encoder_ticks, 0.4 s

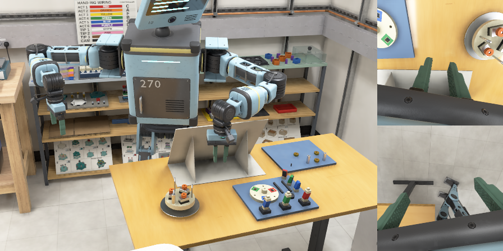R joints 99 92 -91 129 -94 86 91, 304 -431 225, 0 -1 -100, -81 -58 1, 110. L joints 99 49 -92 99 -94 85 56, 483 269 203, 1 0 -100, 11 -99 0, 27. Torso joints 495. Base. Camera 1931 187 1074, -89 -3 -45, -4 100 2
3173,3100,1016,3512,984,3031,3080,110,3171,2611,1002,3179,980,3014,2689,27,495,0,0,2048

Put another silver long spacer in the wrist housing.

3173,3100,1016,3512,983,3032,3080,110,3165,2829,1018,3289,983,3025,2581,27,495,0,0,2048
